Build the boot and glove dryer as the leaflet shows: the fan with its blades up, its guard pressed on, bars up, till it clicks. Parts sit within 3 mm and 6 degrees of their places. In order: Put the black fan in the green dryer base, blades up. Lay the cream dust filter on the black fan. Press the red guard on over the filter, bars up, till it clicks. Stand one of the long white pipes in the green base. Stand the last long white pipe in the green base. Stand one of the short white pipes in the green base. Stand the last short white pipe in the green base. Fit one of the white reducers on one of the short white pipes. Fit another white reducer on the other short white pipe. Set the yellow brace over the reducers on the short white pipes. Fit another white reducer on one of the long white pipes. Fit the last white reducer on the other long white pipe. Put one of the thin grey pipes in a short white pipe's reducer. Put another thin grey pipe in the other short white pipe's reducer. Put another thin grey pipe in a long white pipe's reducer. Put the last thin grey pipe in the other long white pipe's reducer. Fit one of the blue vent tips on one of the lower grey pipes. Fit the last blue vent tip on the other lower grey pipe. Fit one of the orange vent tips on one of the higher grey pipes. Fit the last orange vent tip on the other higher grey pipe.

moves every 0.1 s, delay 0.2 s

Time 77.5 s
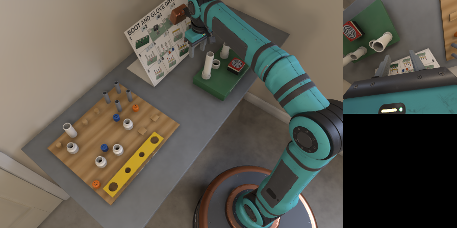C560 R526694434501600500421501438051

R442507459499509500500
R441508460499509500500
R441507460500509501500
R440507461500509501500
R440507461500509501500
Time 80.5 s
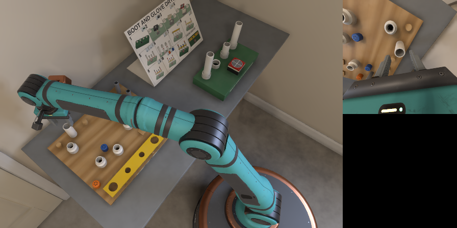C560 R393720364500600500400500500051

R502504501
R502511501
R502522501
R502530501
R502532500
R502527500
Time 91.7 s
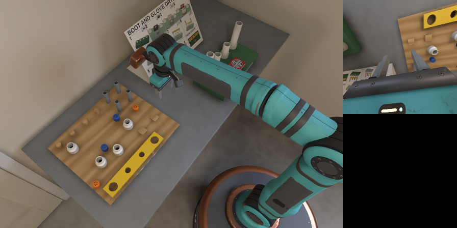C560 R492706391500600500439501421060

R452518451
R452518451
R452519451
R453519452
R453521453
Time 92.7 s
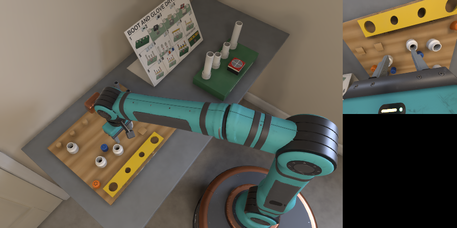C560 R453722351500600500439501421060

R494514493
R499508498
hold
R501500500
hold
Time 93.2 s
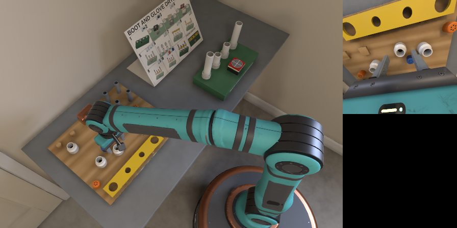C560 R446730345500600500439500421060

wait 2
R501501500
R500506501
R499516501
R499526501500499500500
R500531501
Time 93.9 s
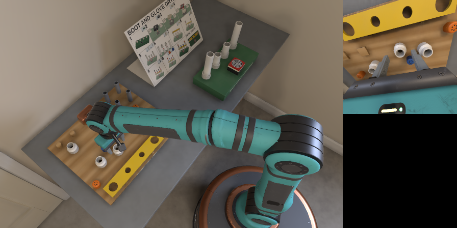C560 R446731345500600500439500421060

R501531501
R501523500
R501516500
R501508499
hold
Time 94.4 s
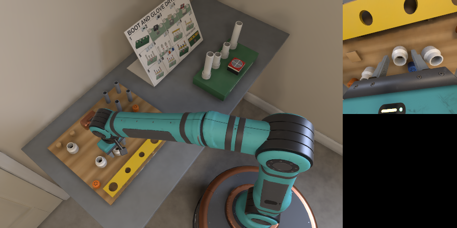C560 R445742345500600500440500420060

hold
hold
R501498500500500500474
hold
hold
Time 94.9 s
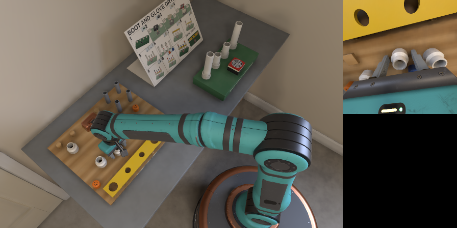C560 R445745345500600500440500420060

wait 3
R501496500500500500490
R501492500
R502484501
R504471505
R508460512
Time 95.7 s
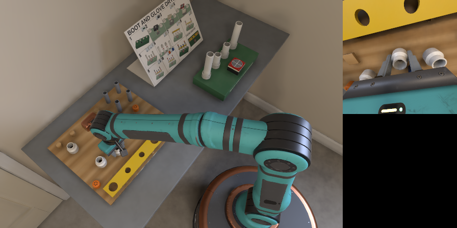C560 R445744345500600500440500420041

R515452523
R522451534
R528455544
R532461550
R535468553
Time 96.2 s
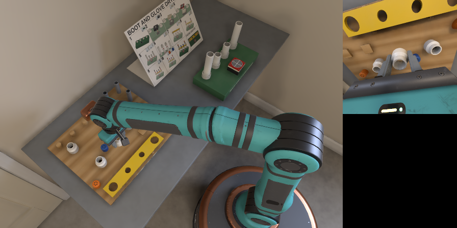C560 R449729351500600500440500420041

R538472554
R540476555
R541479555
R542482555
R543483554
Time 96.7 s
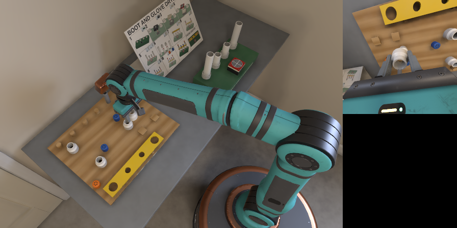C560 R464715373500600499440499420041

R544484554
R545484554
R546485553
R547485552
R548485551
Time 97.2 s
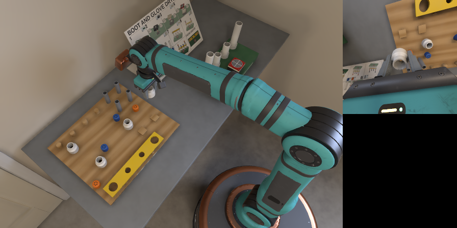C560 R481709396500600499440499420041

R548484551
R549485550
R550485549
R551485548
R552485546
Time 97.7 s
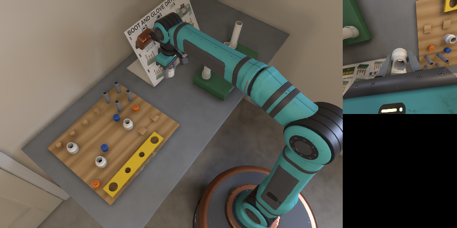C560 R501703418500600499440499420041

R552485546
R552485545
R553485544
R554486543
R555488542
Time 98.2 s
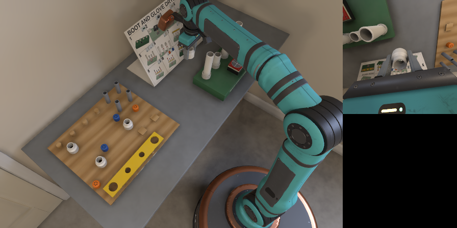C560 R523697438500600499440499420041

R556491542
R557495541
R557500540
R557508538
R552517534
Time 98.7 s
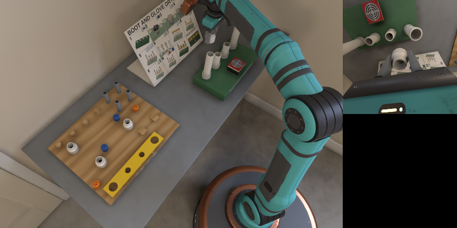C560 R546692457500600499440499420041

R543527527
R531534519
R519534510
R510529505
R504522501501501500500
